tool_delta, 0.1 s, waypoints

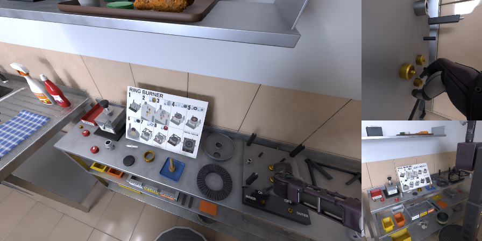R 470 642 249, 70 72 -4, 6 0 100, 20, tips 13 17 105, 13 62 105, 5 37 62, -9 34 55, -18 32 49. Base. Camera 681, 0 74 67, 100 0 0

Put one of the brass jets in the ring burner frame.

R489500488500501500499t500500500m500500500r500500500l500500501 B500500500
